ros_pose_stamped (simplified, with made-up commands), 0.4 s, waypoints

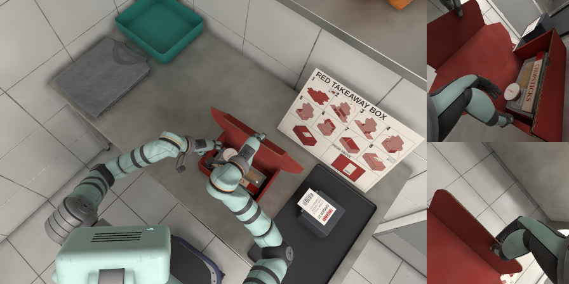R 559 -24 293, 68 -6 -73, 72 -7 69, 0, tips 12 36 102, 14 45 104, 4 46 104. L 504 113 106, 21 -15 -97, -77 58 -26, 43, tips 12 -12 105, 18 -67 105, 4 -67 105. Base. Camera 154 -128 1185, 33 22 -92, 57 -82 1
right_pose: {position: {x: 0.5586, y: -0.0240, z: 0.2930}, orientation: {x: 0.687, y: 0.625, z: 0.249, w: 0.274}}
right_gripper: {position: 0.0000}
right_thumb: {thumb_x: 0.0124, thumb_y: 0.0357, thumb_z: 0.1023}
right_index: {index_x: 0.0142, index_y: 0.0452, index_z: 0.1039}
right_middle: {middle_x: 0.0042, middle_y: 0.0463, middle_z: 0.1044}
left_pose: {position: {x: 0.5041, y: 0.1129, z: 0.1056}, orientation: {x: -0.441, y: 0.888, z: -0.115, w: 0.058}}
left_gripper: {position: 0.0426}
left_thumb: {thumb_x: 0.0124, thumb_y: -0.0118, thumb_z: 0.1050}
left_index: {index_x: 0.0181, index_y: -0.0669, index_z: 0.1050}
left_middle: {middle_x: 0.0038, middle_y: -0.0672, middle_z: 0.1053}
base: {forward: 0.0000, left: 0.0000, turn_left: 0.000}

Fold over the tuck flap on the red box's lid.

right_pose: {position: {x: 0.5426, y: -0.0237, z: 0.2557}, orientation: {x: 0.646, y: 0.588, z: 0.327, w: 0.361}}
right_thumb: {thumb_x: 0.0161, thumb_y: 0.0551, thumb_z: 0.0926}
right_index: {index_x: 0.0166, index_y: 0.0313, index_z: 0.0970}
right_middle: {middle_x: 0.0041, middle_y: 0.0386, middle_z: 0.1002}
left_pose: {position: {x: 0.5049, y: 0.1122, z: 0.0999}, orientation: {x: -0.446, y: 0.885, z: -0.121, w: 0.059}}
left_gripper: {position: 0.0519}
left_thumb: {thumb_x: 0.0137, thumb_y: -0.0024, thumb_z: 0.1044}
left_index: {index_x: 0.0181, index_y: -0.0664, index_z: 0.1050}
left_middle: {middle_x: 0.0038, middle_y: -0.0673, middle_z: 0.1053}
base: {forward: -0.0001, left: 0.0000, turn_left: 0.000}
